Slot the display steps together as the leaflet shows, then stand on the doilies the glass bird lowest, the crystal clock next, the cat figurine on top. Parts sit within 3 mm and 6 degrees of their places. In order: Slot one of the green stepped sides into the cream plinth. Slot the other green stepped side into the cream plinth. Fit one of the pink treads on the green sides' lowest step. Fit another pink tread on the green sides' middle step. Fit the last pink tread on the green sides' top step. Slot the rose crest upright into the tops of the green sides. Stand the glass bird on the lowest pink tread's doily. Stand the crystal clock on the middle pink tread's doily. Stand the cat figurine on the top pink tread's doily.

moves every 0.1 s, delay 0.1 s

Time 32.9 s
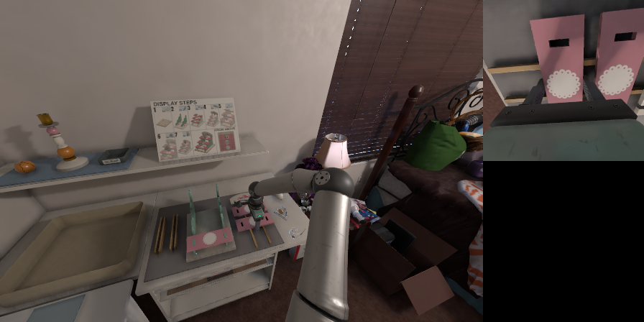C531 R520688394500600500474500596069e565576335

R500500500500500500490
R500500500500500500490
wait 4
R499488499
R497475498
R488465494
R478459490500500501500
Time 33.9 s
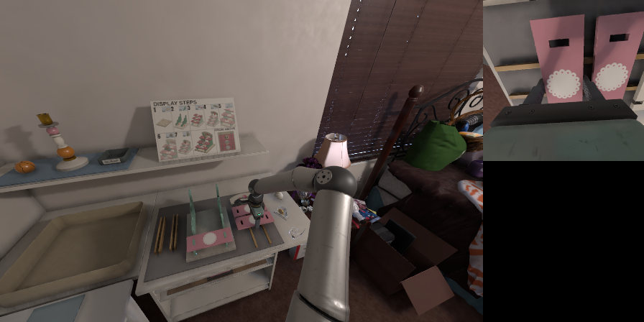C531 R519681393500600501474499596069e564570332

R471454486
R469454484501500501500e488476483
R464458484
R460465483
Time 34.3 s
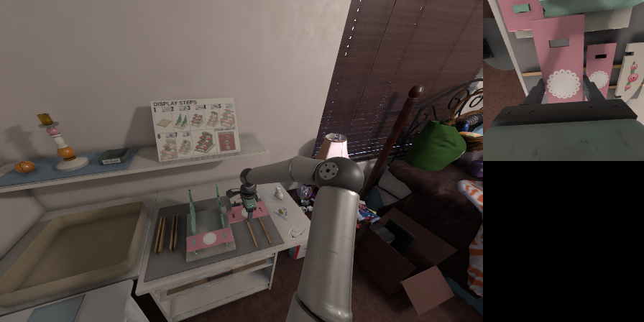C531 R506661387499600502474498596069e558559324

R452477483
R447490483499500500500
R446502486
R446510489499500499500e469511519
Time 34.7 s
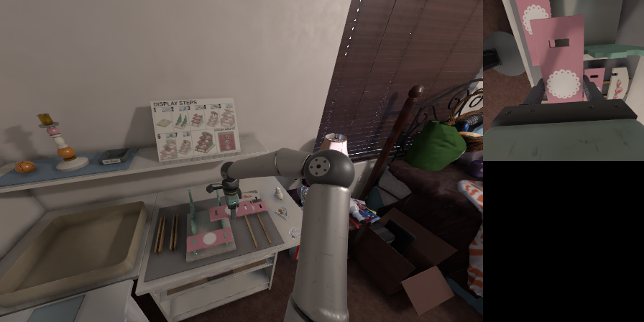C531 R485653379499600501474499596069e545557325

R449514492
R457516496
R472516502
R486514508500500500500
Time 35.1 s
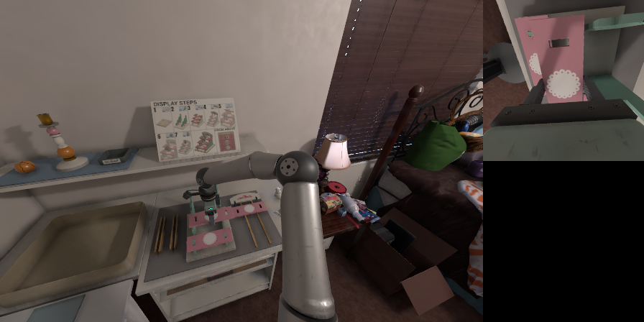C531 R464659377500600500474500596069e533563333

R495508507
hold
hold
hold
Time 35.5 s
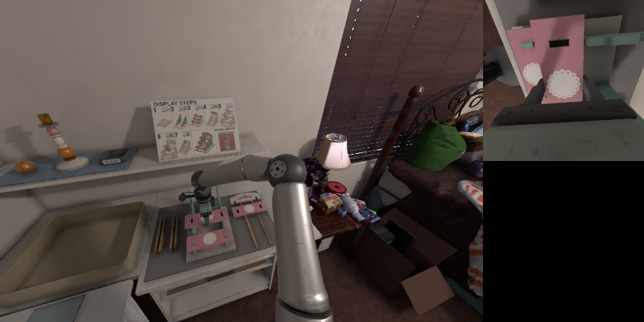C531 R462662379500600500474500596069e531565335

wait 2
R500501500
R500503501
R500505501
R500505500
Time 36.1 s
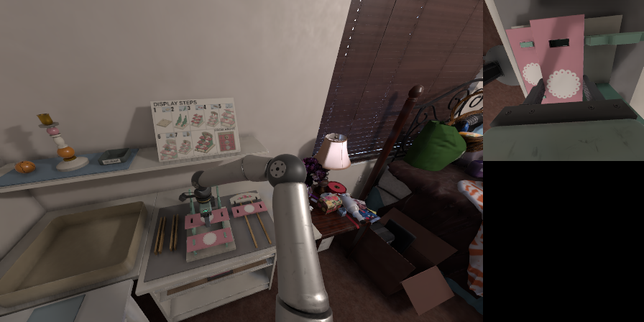C531 R462663379500600500474500596069e531566336

R500505499
R500506500
R500507500
R500507499
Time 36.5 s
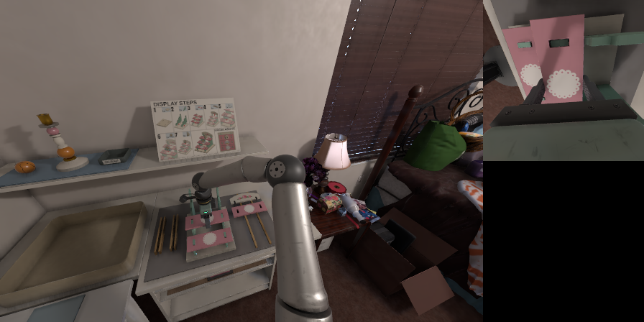C531 R462665379500600501474499596069e531567336

R500507499
R501507500
R500508499
R500510499
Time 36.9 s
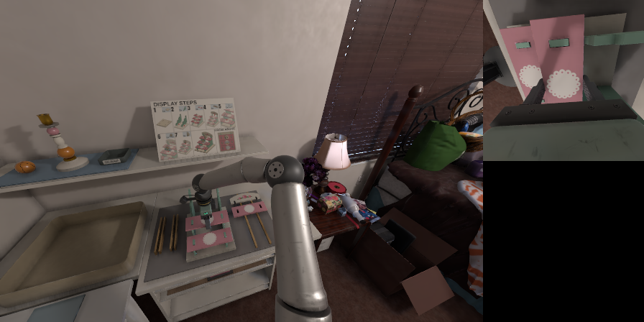C531 R462667379500600500474500597069e531567337

hold
hold
R501506500500500500515
R501501499
R500499500
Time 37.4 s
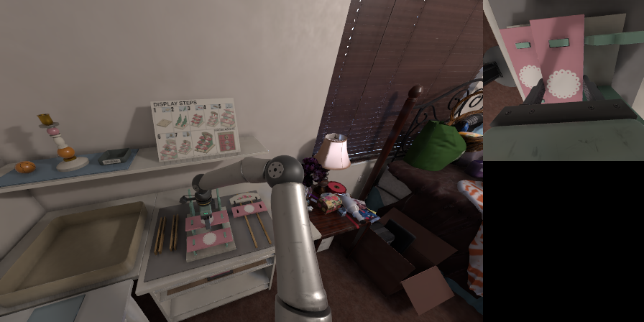C531 R462667379500600501474499597084e531567336

hold
hold
hold
hold
